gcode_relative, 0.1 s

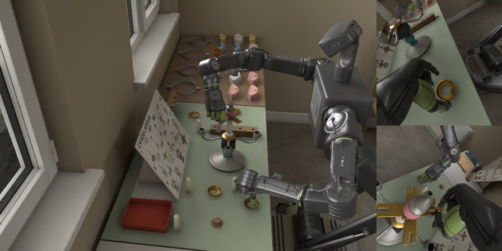R 486 102 241, 0 0 -100, -34 94 0, 3, tips 18 34 106, 18 58 108, 6 45 63, -10 43 56, -22 41 51. L 336 306 38, -15 -3 -99, -17 99 -1, 47, tips 15 -4 124, 15 -89 125, 6 -44 74, -10 -40 66, -21 -39 60. Base. Camera 418 1376 1106, 12 -81 -57, -99 -14 -2

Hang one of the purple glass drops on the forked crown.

T1 G91 G1 X-1.6 Y-1.4 Z0.2 A0.0 B0.0 C0.0 S0.5
T2 G91 G1 X0.0 Y0.0 Z0.0 A0.0 B0.0 C0.0 S46.8
